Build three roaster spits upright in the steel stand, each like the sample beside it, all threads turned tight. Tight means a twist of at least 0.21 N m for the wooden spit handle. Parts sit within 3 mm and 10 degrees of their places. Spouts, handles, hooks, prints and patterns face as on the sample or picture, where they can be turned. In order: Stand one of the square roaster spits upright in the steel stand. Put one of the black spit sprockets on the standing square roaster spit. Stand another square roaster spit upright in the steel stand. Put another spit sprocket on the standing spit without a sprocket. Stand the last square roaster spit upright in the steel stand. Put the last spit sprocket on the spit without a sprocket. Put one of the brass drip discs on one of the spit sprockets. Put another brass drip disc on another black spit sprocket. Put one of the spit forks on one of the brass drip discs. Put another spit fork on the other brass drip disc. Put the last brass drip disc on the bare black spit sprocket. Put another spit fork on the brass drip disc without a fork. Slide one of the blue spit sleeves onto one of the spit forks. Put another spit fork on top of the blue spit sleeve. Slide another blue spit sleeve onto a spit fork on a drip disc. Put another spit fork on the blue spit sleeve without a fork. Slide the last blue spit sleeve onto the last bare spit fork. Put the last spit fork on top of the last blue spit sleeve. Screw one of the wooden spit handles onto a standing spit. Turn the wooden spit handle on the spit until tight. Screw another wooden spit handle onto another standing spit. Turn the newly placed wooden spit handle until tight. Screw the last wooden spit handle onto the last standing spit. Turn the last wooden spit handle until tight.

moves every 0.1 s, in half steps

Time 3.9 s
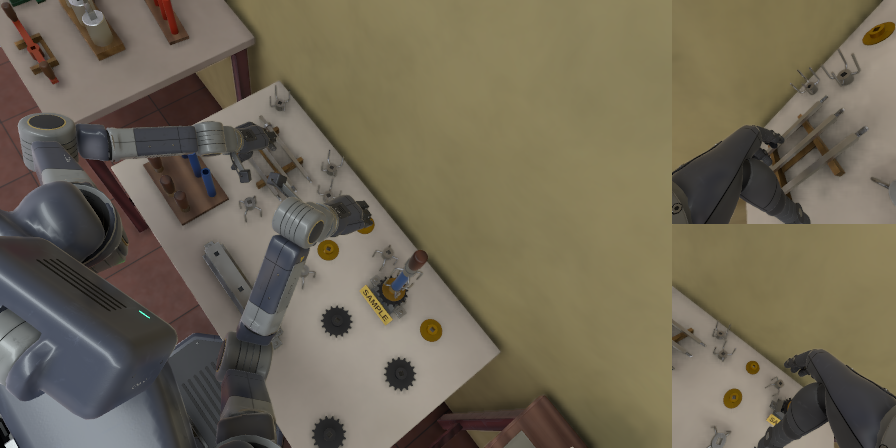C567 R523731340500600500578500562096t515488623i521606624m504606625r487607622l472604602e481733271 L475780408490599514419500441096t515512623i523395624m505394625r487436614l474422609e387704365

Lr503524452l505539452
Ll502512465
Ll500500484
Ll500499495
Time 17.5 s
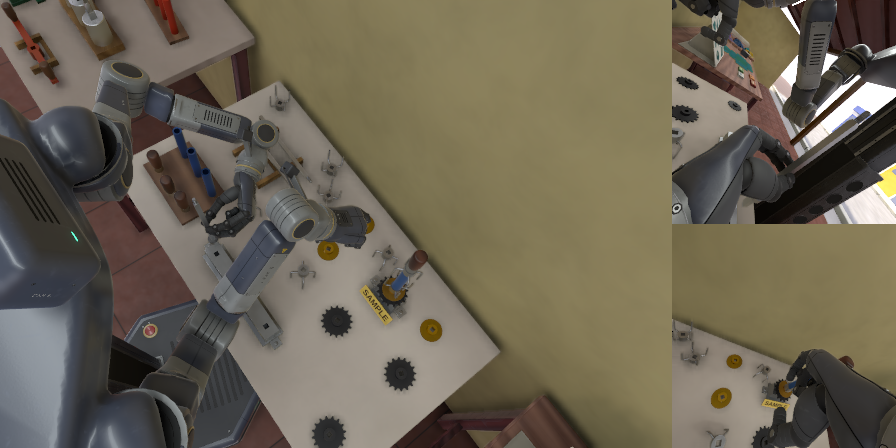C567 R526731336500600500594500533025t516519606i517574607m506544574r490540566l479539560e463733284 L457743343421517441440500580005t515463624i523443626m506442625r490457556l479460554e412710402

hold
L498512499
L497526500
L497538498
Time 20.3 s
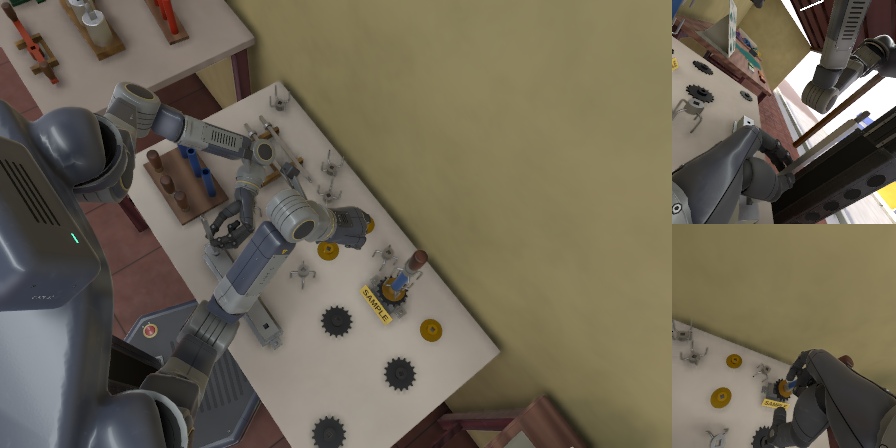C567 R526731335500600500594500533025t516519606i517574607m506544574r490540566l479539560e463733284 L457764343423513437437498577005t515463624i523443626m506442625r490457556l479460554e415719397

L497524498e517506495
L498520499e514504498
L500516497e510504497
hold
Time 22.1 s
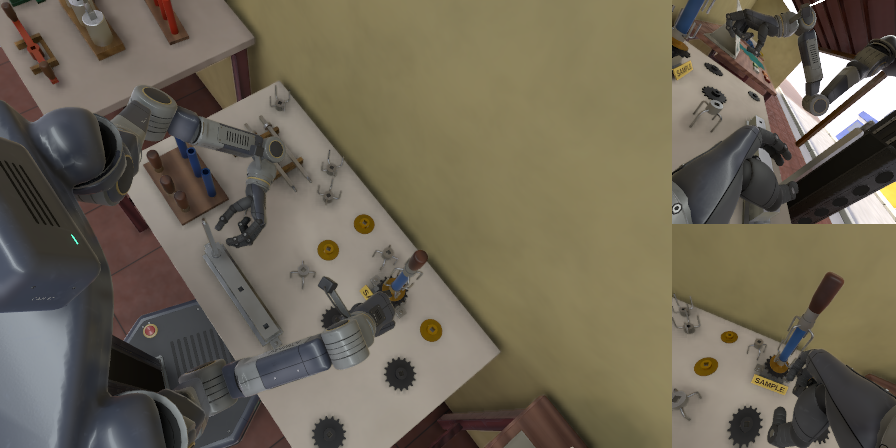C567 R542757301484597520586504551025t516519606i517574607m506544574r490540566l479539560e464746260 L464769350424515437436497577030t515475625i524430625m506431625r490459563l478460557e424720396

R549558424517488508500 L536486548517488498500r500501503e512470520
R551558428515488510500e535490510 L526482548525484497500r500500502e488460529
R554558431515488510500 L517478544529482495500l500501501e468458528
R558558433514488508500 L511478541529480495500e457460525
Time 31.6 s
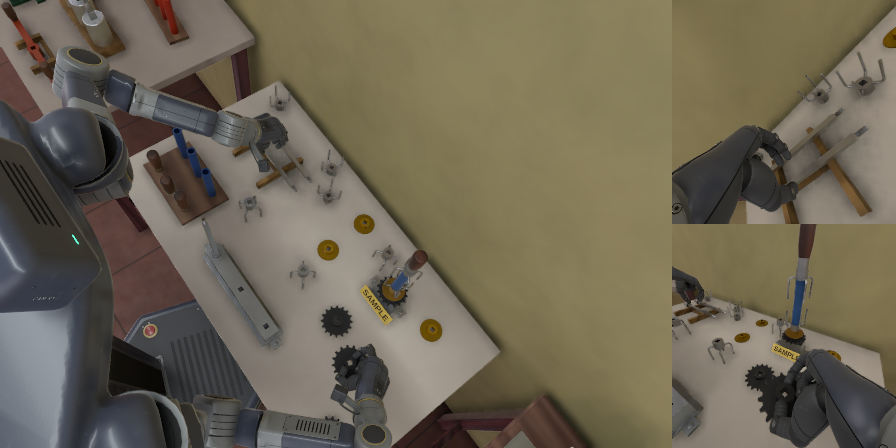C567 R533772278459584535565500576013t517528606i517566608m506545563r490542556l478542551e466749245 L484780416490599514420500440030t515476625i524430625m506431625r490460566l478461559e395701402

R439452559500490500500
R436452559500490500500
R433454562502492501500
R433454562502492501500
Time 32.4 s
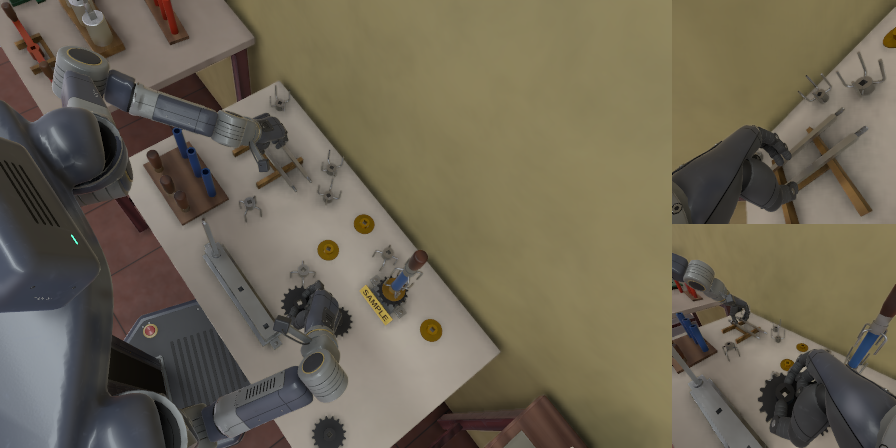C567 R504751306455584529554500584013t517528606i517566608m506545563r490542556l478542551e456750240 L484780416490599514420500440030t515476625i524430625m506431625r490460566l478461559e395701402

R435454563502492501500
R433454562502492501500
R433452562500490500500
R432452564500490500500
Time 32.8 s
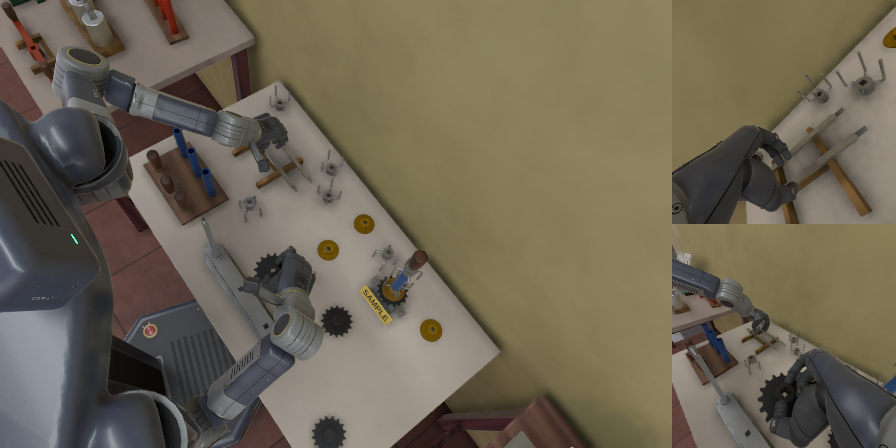C567 R489741320452584526548500588013t517528606i517566608m506545563r490542556l478542551e460749244 L484780416490599514420500440030t515476625i524430625m506431625r490460566l478461559e395701402

R432452564502492501500
R436454559502492501500
R441458553500492500500e513488551
R450464544501494498500e508488547
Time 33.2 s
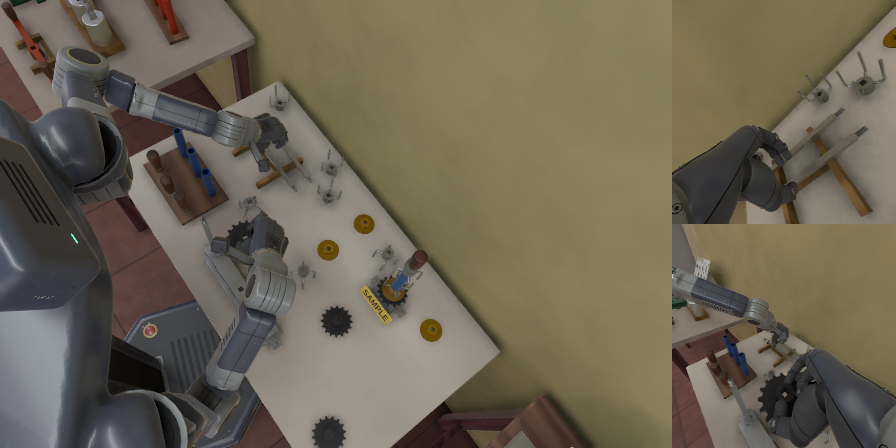C567 R475732334451584523542500591013t517528606i517566608m506545563r490542556l478542551e464747254 L484780416490599514420500440030t515476625i524430625m506431625r490460566l478461559e395701402

R460472535501496498500
R474482520
R489490507502498501500
hold
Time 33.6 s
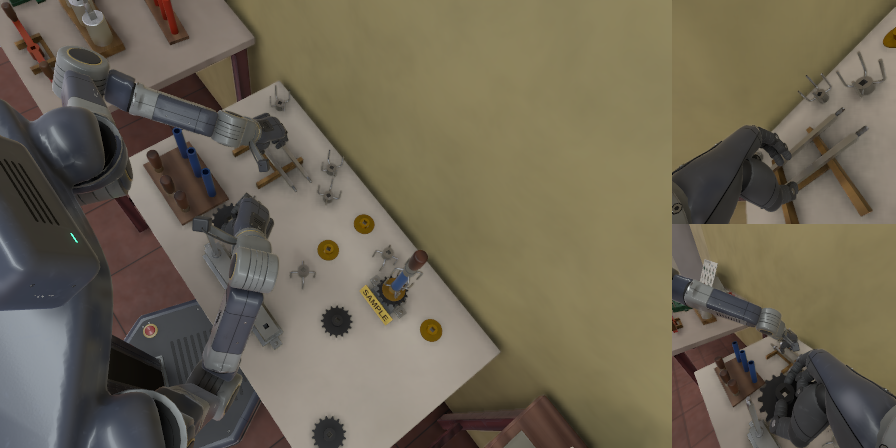C567 R469728340450584522540500592013t517528606i517566608m506545563r490542556l478542551e466746260 L484780416490599514420500440030t515476625i524430625m506431625r490460566l478461559e395701402

R500498497
hold
R488500499
R470500502
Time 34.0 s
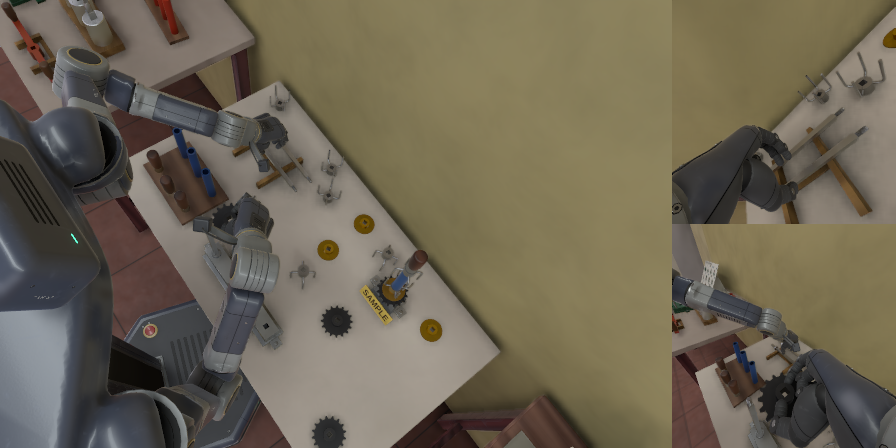C567 R468728340450584522540500592013t517528606i517566608m506545563r490542556l478542551e465746259 L484780416490599514420500440030t515476625i524430625m506431625r490460566l478461559e395701402

R455502505502500501500
R448504508
R449506506500498503500
R458508505
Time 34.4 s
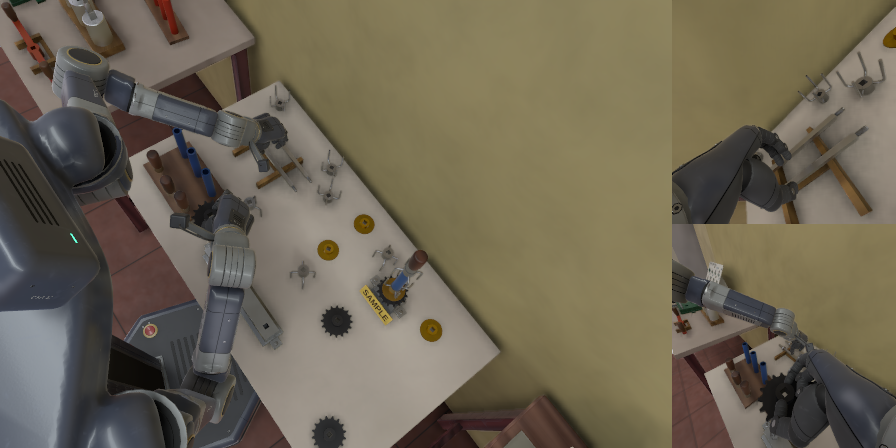C567 R458729342449583522539500592013t517528606i517566608m506545563r490542556l478542551e463747257 L484780416490599514420500440030t515476625i524430625m506431625r490460566l478461559e395701402

R470516502
R487522500
R497526498
R501528496
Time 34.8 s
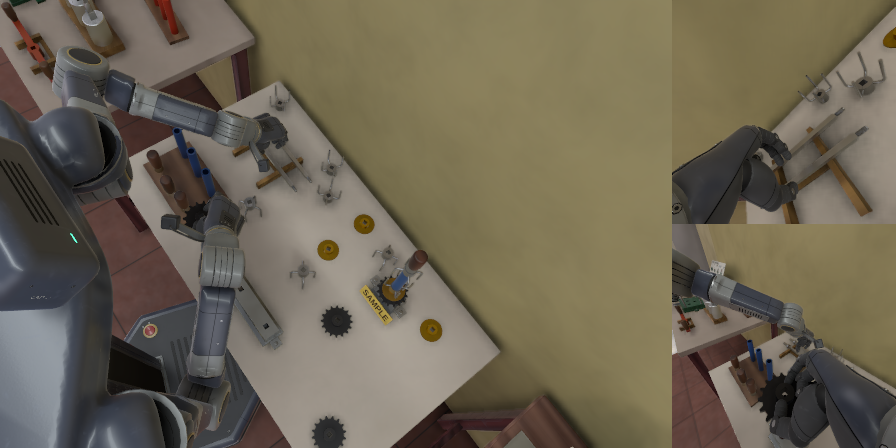C567 R454734343448583522539500592013t517528606i517566608m506545563r490542556l478542551e461748253 L484780416490599514420500440030t515476625i524430625m506431625r490460566l478461559e395701402

R500534497
R500546497
R500564497
R500580497
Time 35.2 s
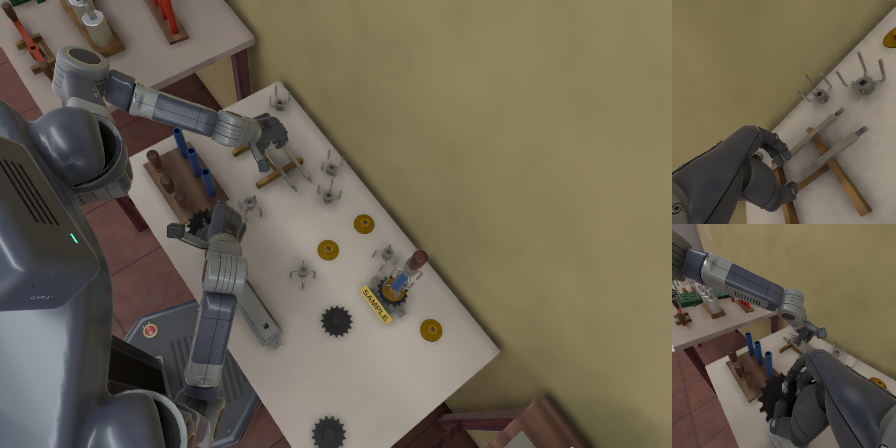C567 R454745343448583522539500592013t517528606i517566608m506545563r490542556l478542551e458749245 L484780416490599514420500440030t515476625i524430625m506431625r490460566l478461559e395701402

R498588496
R498590496
R500592497
R500592497
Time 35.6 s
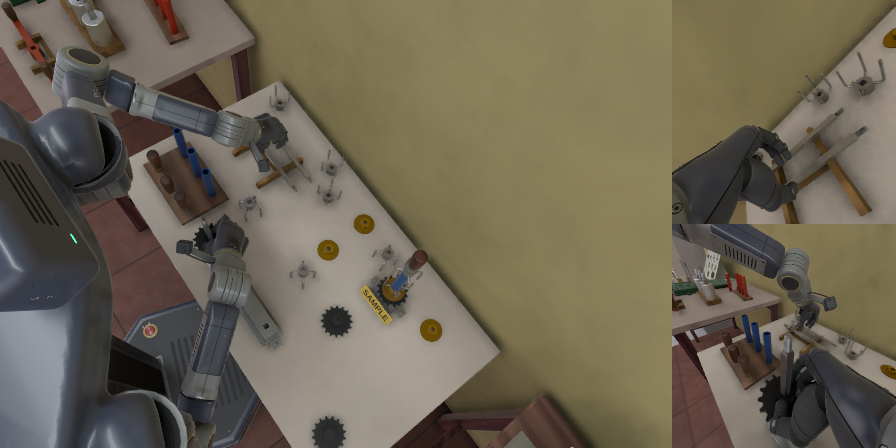C567 R454765342448583522539500592013t517528606i517566608m506545563r490542556l478542551e455750235 L484780416490599514420500440030t515476625i524430625m506431625r490460566l478461559e395701402

R500584497
R500574497
R500558497
R500540497
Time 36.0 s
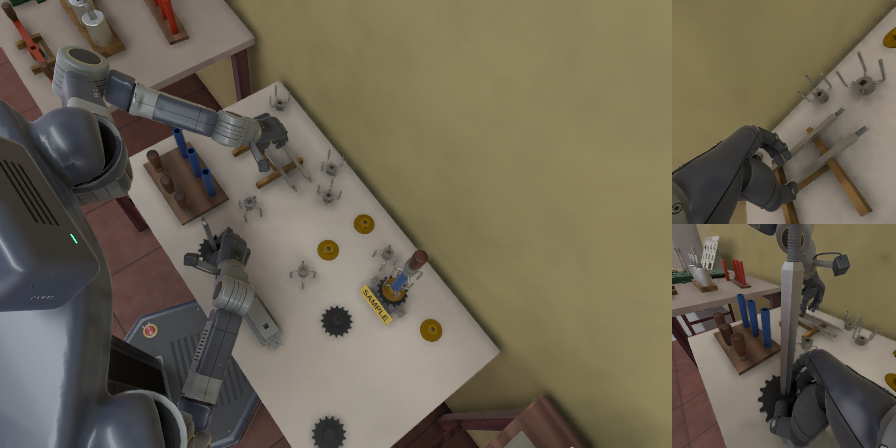C567 R454782342448583522539500592013t517528606i517566608m506545563r490542556l478542551e454749231 L484780416490599514420500440030t515476625i524430625m506431625r490460566l478461559e395701402

R500522497
R500508497
hold
hold
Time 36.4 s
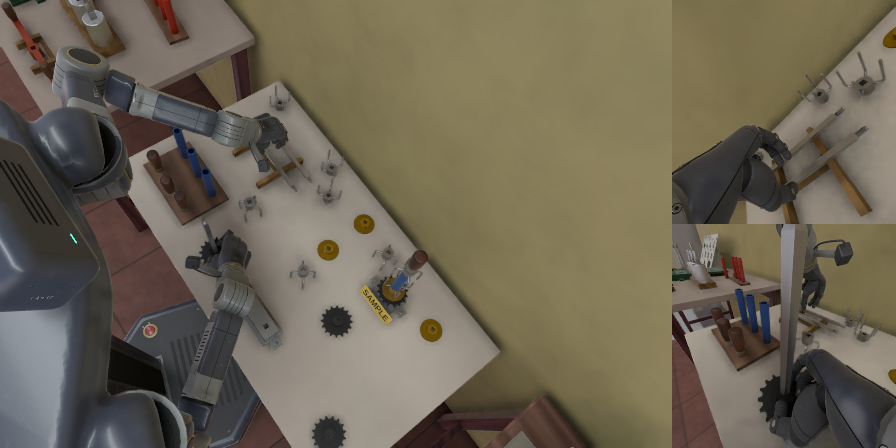C567 R454785342448583522539500592013t517528606i517566608m506545563r490542556l478542551e454749231 L484780416490599514420500440030t515476625i524430625m506431625r490460566l478461559e395701402

R498500499t501504498i501496498 L497512500t501497499
R498502499t499500500i500499500 L495528503t501492498i499503499m500503499r500500499l500500499
R498500499t500498500i500502500 L493536505t500498500i499500500m500501500r499500500l501500500
Rt499497501i499503500 L492536507t500494499i500502500m500503499r500500499l501499499e504514495
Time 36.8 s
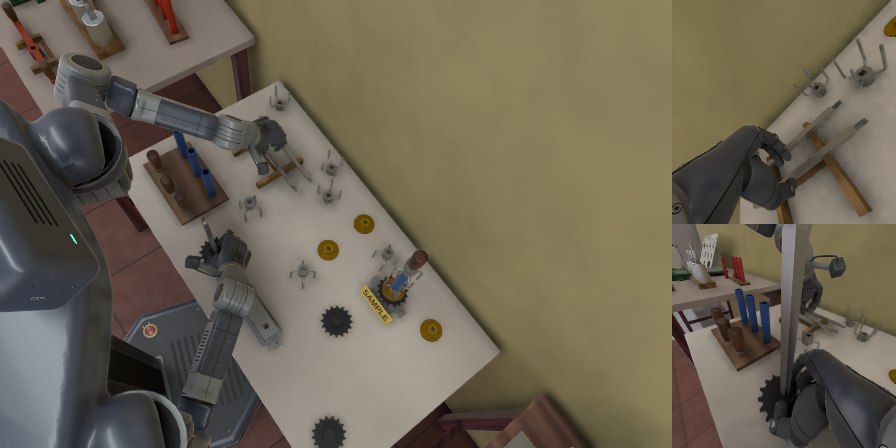C567 R454785343448583522539500592015t517527606i517568608m506545563r490542556l478542551e454749231 L483787417490599514420500440024t515471624i523431625m506432625r490460565l479461559e395704401

R500498497t499496500i499504500 L493532502t501489497i500505499m500505498r500500497l501500497
R502496497t499493501i499506500m500499503r500499502l500499501 L496522502t500503501i501501501m500500501r500500501l500500501
R516492490t500495500m500499507r500498506l501497503 L497512500
R534484483m500498507r500500505l500499504 Lt499509502i500498501l500500502
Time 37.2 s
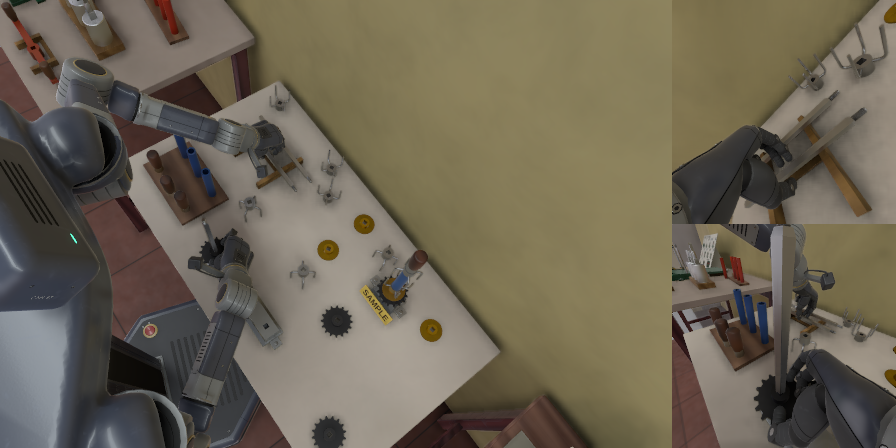C567 R456785342449583522539500592023t516520607i516573608m506544566r490541558l478540552e453749231 L483791418490599514420500440022t515470624i524433626m506433625r490460565l479461559e395707400

R551474474500502500500m500500506r500499503l500499503
R566468468500504500500m500500505r500500502l500501504 Lt500501500
R574464461500514500500r500500502
R576464455500522500500r500500502
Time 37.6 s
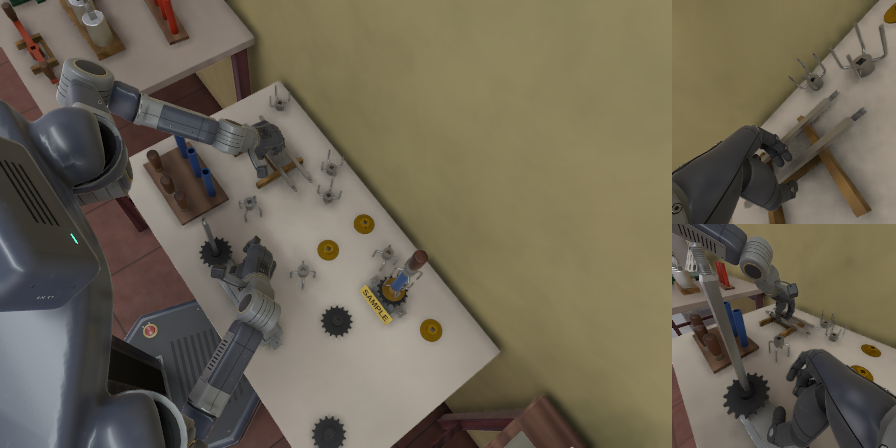C567 R470778335450583525544500590024t517520607i516574608m506543573r490541562l478540557e452749230 L483791418490599514420500440026t515474624i524433626m506433625r490460566l479461560e395707400

R577476451500530500500r500500502l500500501
R576488448500534500500r500500502
R578500449498536499500r500500502l500499501
R578508449498536499500
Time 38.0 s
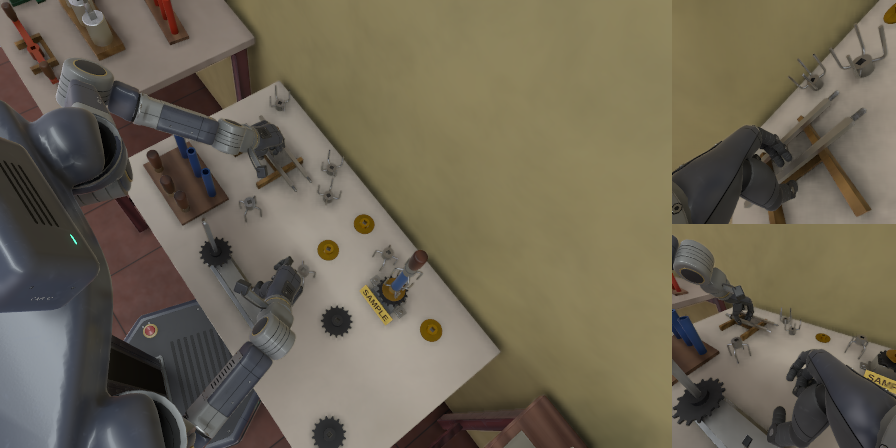C567 R490776324459583537568500574024t517520607i516574608m506543574r490541565l478540558e447748225 L483791418490599514420500440026t515474624i524433626m506433625r490460566l479461560e395707400

R578514449500536500500
R578518449500536500500l501500501
R575522450498536499500
R577522451500536497500l501499501
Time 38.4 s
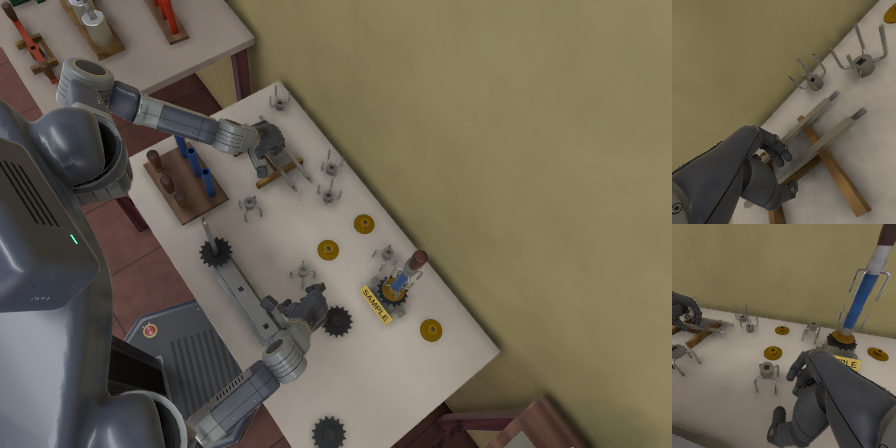C567 R508780313471583547585500552024t517520607i516574608m506543574r490541566l479540559e443747223 L483791418490599514420500440026t515474624i524433626m506433625r490460566l479461560e395707400

R578524449500536497500
R576524448500536500500
R574524451500534500500
R567522456498532499500
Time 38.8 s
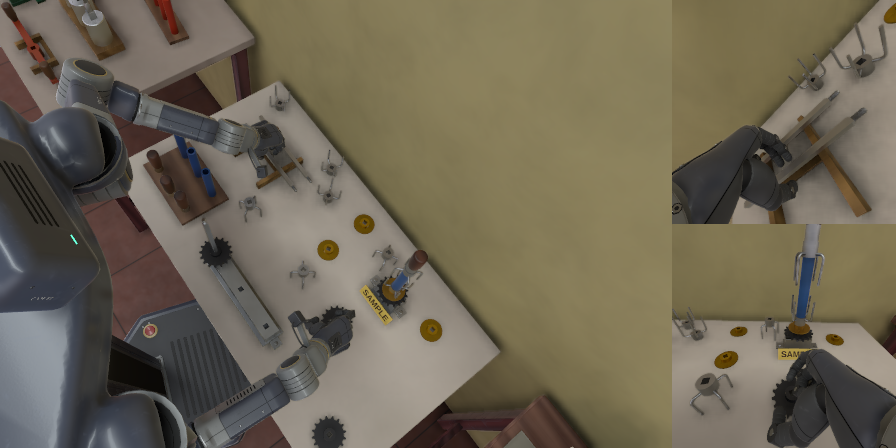C567 R525785303484584553596500528024t517520607i516574608m506543574r490541566l479539560e442748226 L483791418490599514420500440026t515474624i524433626m506433625r490460566l479461560e395707400

R553516465498526499500
R536510477500516500500
R517506488500508500500
hold
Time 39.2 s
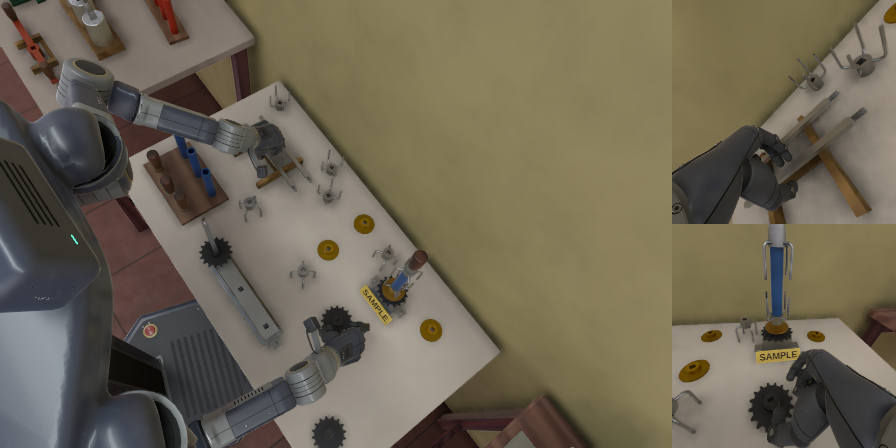C567 R532787299490584554598501518024t517520607i516574608m506543574r490541566l479539560e443748228 L483791418490599514420500440026t515474624i524433626m506433625r490460566l479461560e395707400

hold
hold
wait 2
L498496499
hold
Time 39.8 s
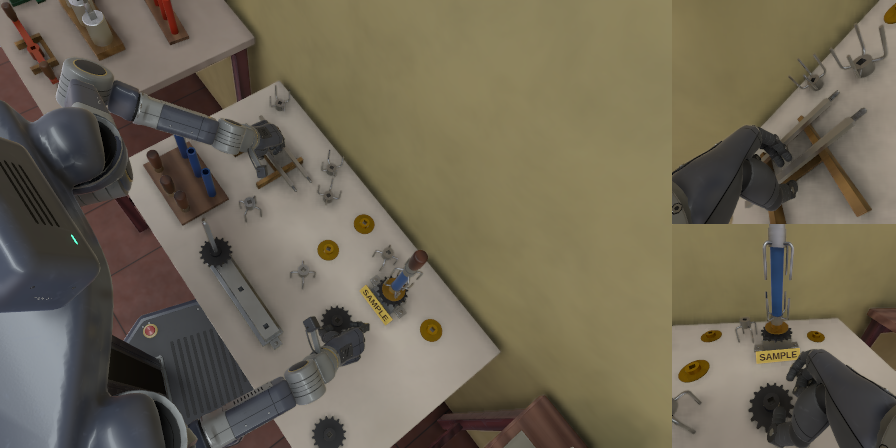C567 R532787299490584554598500517024t517520607i516574608m506543574r490541566l479539560e443748228 L483791418490599514420500440026t515474624i524433626m506433625r490460566l479461560e395706400

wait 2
Lt500495500i500505500m500505500
hold
Lt500495500i500506500m500506500
Lt500496500i500506500m500506500
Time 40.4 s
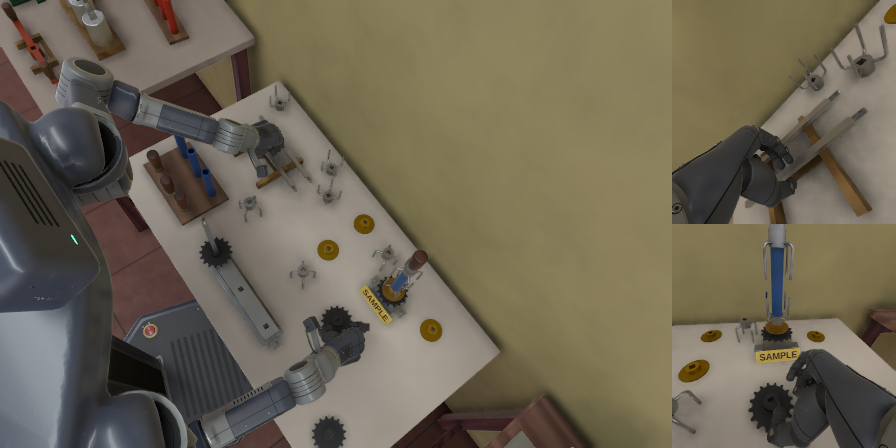C567 R532787299490584554598500517024t517520607i516574608m506543574r490541566l479539560e443748228 L483791418490599514420500440016t515469624i524438626m506438626r490460566l479461560e395706400

Lt500496500i500506500m500506500
Lt500496500i500506500m500506500
Lt500496500i500506499m500501499
Lt500499499i500502499m500502499
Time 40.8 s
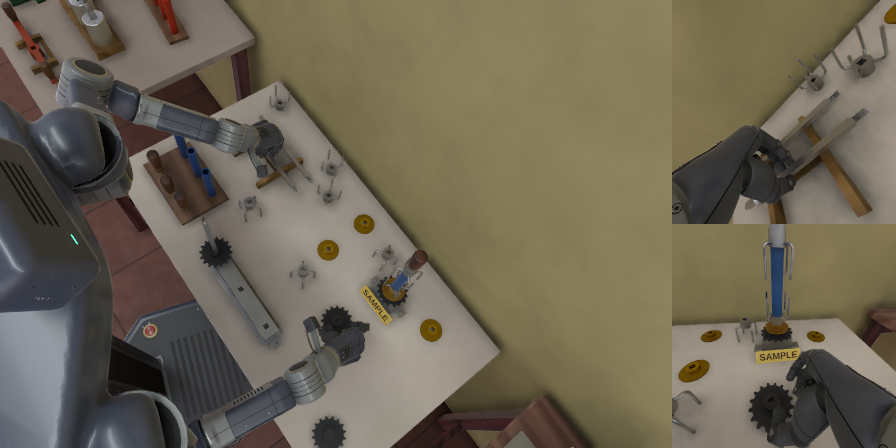C567 R532787299490584554598500517024t517520607i516574608m506543574r490541566l479539560e443748228 L483791418490599514420500440007t515466625i524444626m507443626r490460566l479461560e395706400

Lt501492497i499504498m500504498r500500499l500500499
Lt501486495i498507497m499508497r500500497l500500497
Lt502483494i498508497m499508496l501500497
Lr500500497
